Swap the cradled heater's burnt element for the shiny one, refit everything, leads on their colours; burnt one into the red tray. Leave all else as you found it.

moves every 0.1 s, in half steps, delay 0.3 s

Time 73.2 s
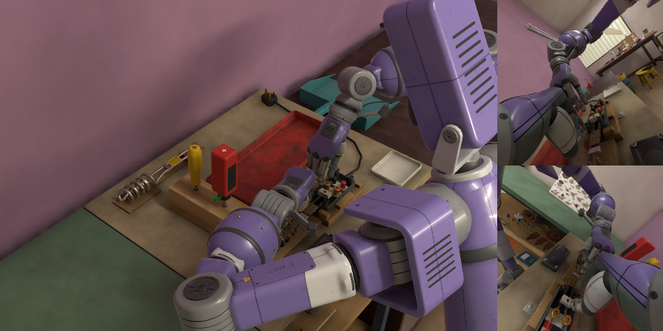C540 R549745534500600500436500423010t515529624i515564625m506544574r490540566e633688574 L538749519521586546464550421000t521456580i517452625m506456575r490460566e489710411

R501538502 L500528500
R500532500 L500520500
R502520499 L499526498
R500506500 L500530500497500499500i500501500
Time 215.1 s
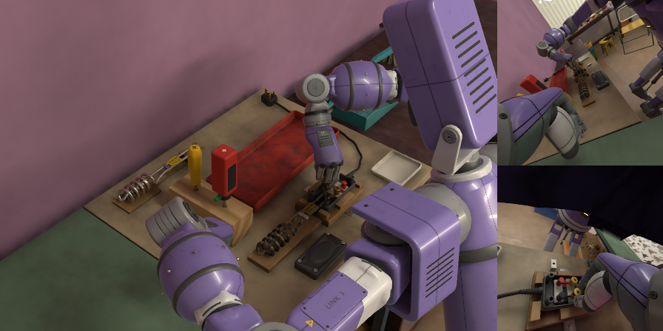C540 R552755542500600500529500404001t514536624i516560625m507544564r490541557e613707570 L490736457500600500451500413000t521456580i517454624m506456575r490460566e512693375

hold
R503502501
R503504501
R503506501
hold
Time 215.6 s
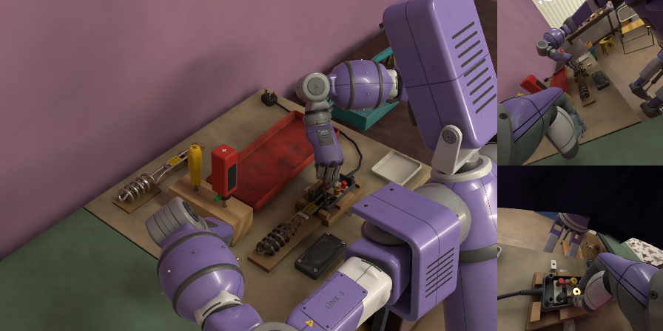C540 R552755542500600500529500404001t514536624i516559625m507545562r490542556e613707570 L490736457500600500451500413000t521456580i517454624m506456575r490460566e512693375

R504506502
hold
hold
R500500500500500500500
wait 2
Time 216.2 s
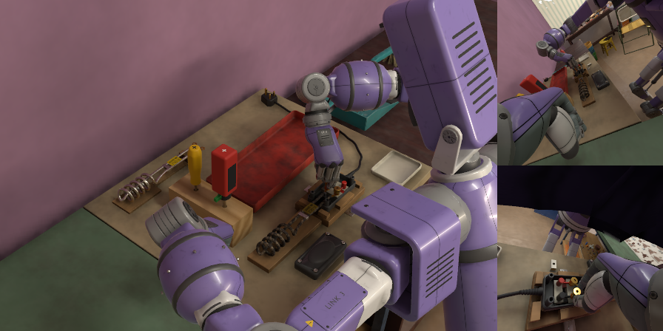C540 R552755542500600500529500404001t514536624i516559625m507545562r490542556e613707570 L490736457500600500451500413000t521456580i517454624m506456575r490460566e512693375

hold
R500500500500500500500
hold
hold
hold
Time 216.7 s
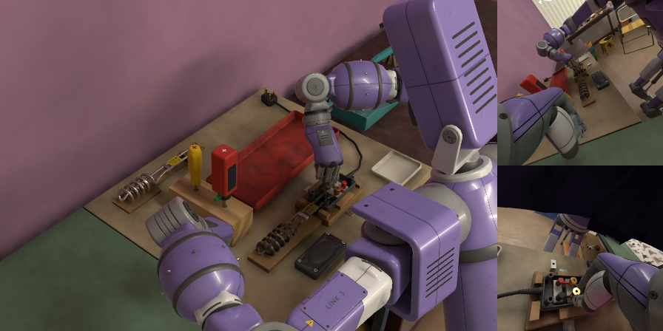C540 R551755542500600499530499405001t515536624i516559625m507545562r490542556e612707570 L490736457500600500451500413000t521456580i517454624m506456575r490460566e512693375

Rt503513496r500501499
Rt501506498i501494498
Rt500499500i500501500r500499500
Rr500499501
